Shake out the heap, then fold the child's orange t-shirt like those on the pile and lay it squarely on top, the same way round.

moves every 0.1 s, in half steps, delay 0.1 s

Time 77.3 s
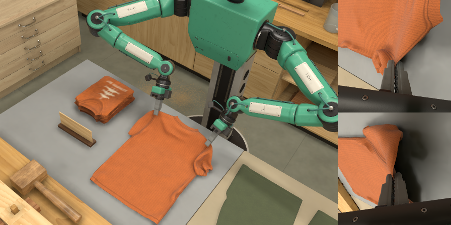C546 R509809545484582444548555568002e438737615 L565809505453582467548555568003e664726479

R525540538504500499500 L525540538e486530500
R523538536 L523538536500500498500
R524534532e510520487 L521536533502500498500
R524530530502502500500e516466436 L520530529502500498500
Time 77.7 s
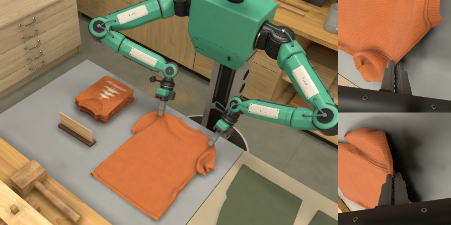C546 R514817552485583446548554569002e440745615 L570817512455583467548554569003e663733479

R511518520e515442427 L513518518
Re508460461 L507508507500500498500
hold
hold
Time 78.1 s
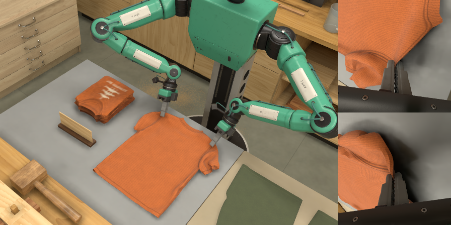C546 R517821555484583447549553569002e443739605 L573822516456584468549553569003e662737480

hold
hold
L500498500
R502500500
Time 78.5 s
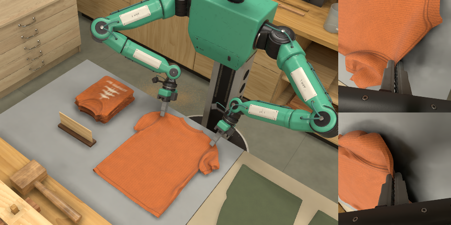C546 R517821555484583447549553569002e443738605 L573821516456584468549553569003e662737480

hold
hold
L500500502
hold
R500498502 L500498502
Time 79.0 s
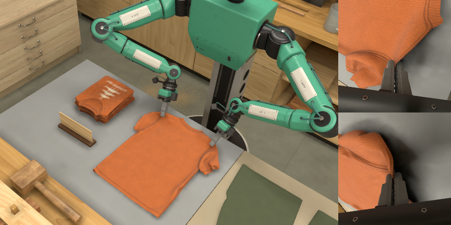C546 R517821555484583447549553569002e443739605 L573821516456584468549553569003e662737480

hold
R501498506502500498500 L503498507502498498500
R506500515508500497500 L508502513505498495500
R509502522513502496500 L511504522507498491500
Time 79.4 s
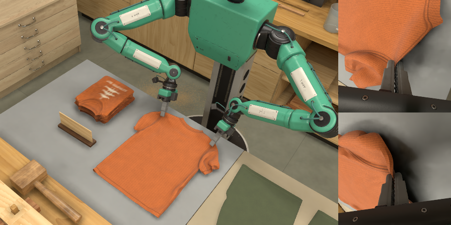C546 R517821556485584448549552570002e443738605 L573822516457584468549552570003e662737480

R512504526515502496500 L510504526508498489500
R512506526515502496500 L510504526510498487500
R511506524515502496500 L511506524510498487500
R510504518511502496519 L508504517507498491519
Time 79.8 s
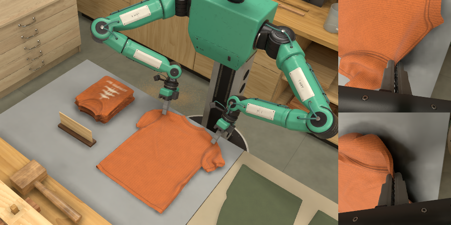C546 R519823561487589457552543574002e443738604 L575823521465590473552543574003e659737479

L504502511
R501500504502500498500
hold
R503492507502500498504 L503490505502500498504
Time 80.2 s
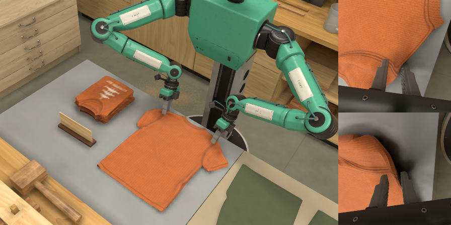C546 R520823562488591461553539575021e443738604 L576824523467591475553539575022e657737479

R508476513507500497500 L508474511507500495500
R508456517513500494505e492456501 L510454514511500492504e501456492
R504436517520500491500e487432504 L511436510516498484500
R492422513524502489504e484410514 L512422500519498481505
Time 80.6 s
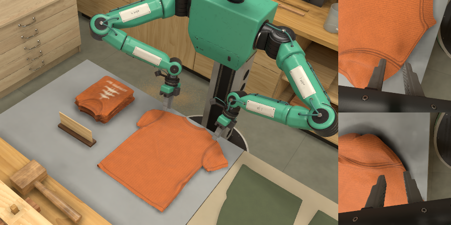C546 R521818564490593466554534577030e443734604 L578819524470593479554534577030e658733478

R477412507528502490500 L513412484519498479500
R465408503528502490506 L515408470518498476505
R453410501527502492500 L517410456516498476500
R455428501521500495500 L514428460513500482500
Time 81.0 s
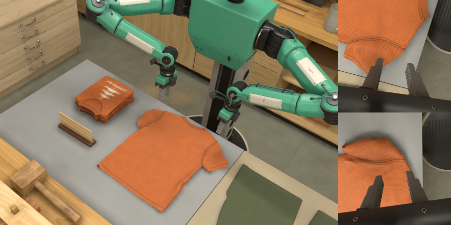C546 R516798565498599486557512581040e439714609 L581799520488599493557513581040e662715478

R477464503510500498500 L509462479507500491500
hold
R500500502
hold
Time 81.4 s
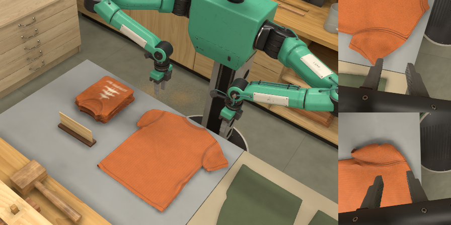C546 R511792566500600493557506582040e437706616 L582792515494600498557505582040e667709480

R489496490500494502500 L489500508500494500500
R466492469497482506500e501484504 L469498520500482500500
R447488450495472507503e501480510 L449496529500474502503
R440486443495468509500e501482508 L441494532500470502500
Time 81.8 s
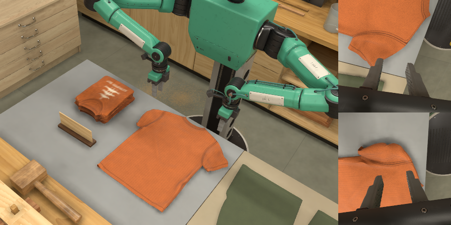C546 R507791561498600492550508586040e437705617 L578792518494600497551505586040e662708479

R442484441495468509504e501486504 L443494532500468502500
R446484443495470509500e499492504 L445494530500470502500
R444484443493468509506e501490504 L445496532500470502503
R444484443493468509500 L445496532500470502500
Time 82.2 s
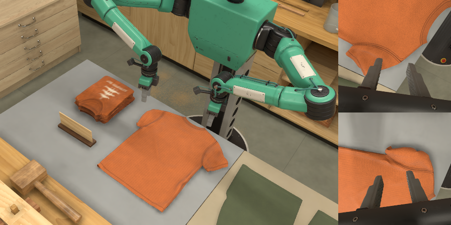C546 R494788548494599488528514595042e437702618 L566791524494600495530506595046e644708475

R444484443495468509500 L445496530502470502500e421502501
R444482441494468511500 L445494530502470502500e421498504
R444484441492468511503 L445494530500470502503
R446484441493468509500 L445494530500470502500
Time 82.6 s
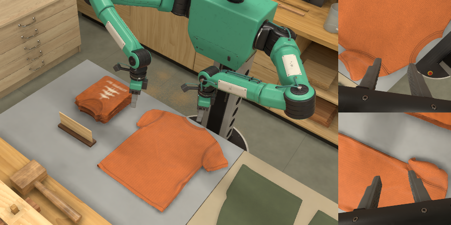C546 R482785536491598482504518598050e438699618 L554790530494600494508506599049e627708475

R448490442495468509500 L447496531500470502500
R456500445494470511500 L447496531500470502500
R463514446496470514500 L445502530500470502500
R473528448496470516500 L445512530500470502500e428514520
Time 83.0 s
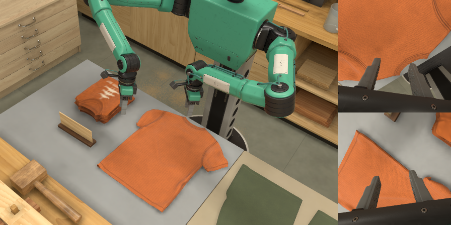C546 R471784523489596476480522596049e438700616 L542790536495600492486507599049e611709477

R478538446496470516500 L445522532499470504503e428520524
R479542448496470516500e514520458 L447528533497470504500e430524522
R481542449496470516500 L445528532497470504500e429528530
R481540449496470516500 L445526532498470502500
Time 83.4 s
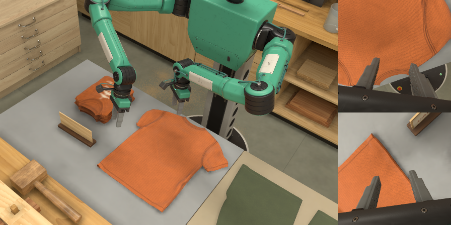C546 R465792512484594471457520588049e440705609 L530795543496599490464508593052e595713482

R481542449496470516500 L447528533498470502500
R482538447496470516500e519522454 L445524532497472504500
R483542449496470516500 L447526533497472504500
R482540447496470516500 L447528531497470504500
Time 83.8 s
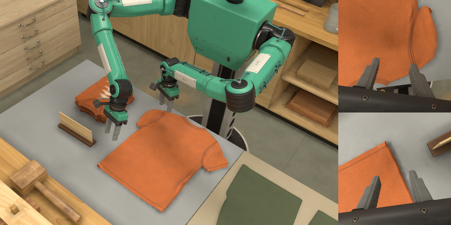C546 R461801501481592465436516576049e443710600 L518801550497599487444509583052e581719489

R481544449496472516500 L447530531497470504503
R482540447496472516500 L443526532497470504500
R486532458498476512500 L445526532497470504500
R495516479499488506500 L447526533497470504500
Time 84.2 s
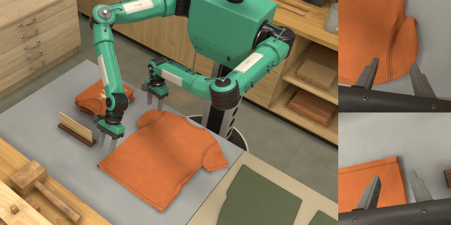C546 R456811489479589458421510560049e447716593 L505807556498599485427509568055e569725498

L458520526497476504500
L480508515500488502500e481510521
Le495500505
hold
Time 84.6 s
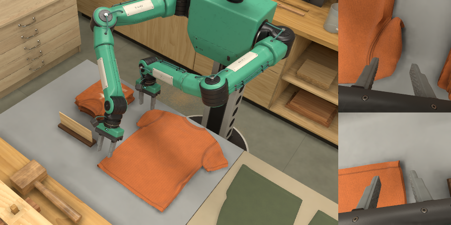C546 R456812488479588457419509558049e449718591 L498811561500599483418509557055e561730506

hold
hold
R498518498 L499522494
R495538493 L496546487
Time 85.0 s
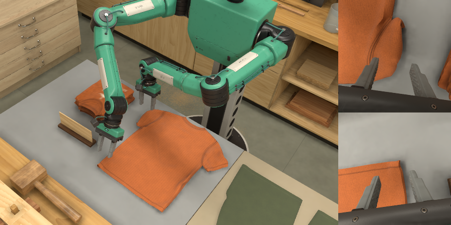C546 R456812488479588457419509558049e449718591 L498811561499599484418509557055e561730506

R494550489500498502500 L494560483
R492546487 L494556485
R497534493 L497540492e499522506
R500520498 L500522498e497506504
